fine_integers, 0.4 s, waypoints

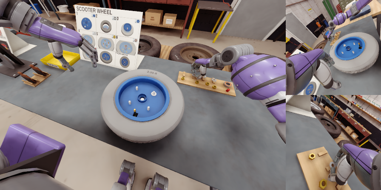R 682 -128 16, 0 0 -100, 87 50 0, 8, tips 18 30 106, 18 62 108, 6 43 70, -10 40 62. L 373 317 197, 0 0 -100, -64 76 0, 60, tips 15 -9 124, 21 -85 125, 4 -84 125, -12 -85 122. Base. Head 19 55. Camera 179 24 410, 55 19 -81, 33 -94 0
68170,-12753,1587,-15708,-27196,-58,820,1781,2969,10635,1782,6241,10755,648,4337,7014,-992,4032,6205,37341,31688,19711,10785,-29504,14,6014,1521,-931,12406,2102,-8452,12496,388,-8438,12521,-1250,-8459,12169,0,0,0,3334,9515

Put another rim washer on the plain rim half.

66535,-10832,6851,-16661,-26642,-74,511,1780,3120,10519,1883,5957,10723,648,4337,6714,-992,4132,6005,37346,31711,19734,10785,-29506,14,6024,1515,-920,12404,2099,-8469,12496,391,-8446,12524,-1245,-8408,12170,0,10,0,3328,9514
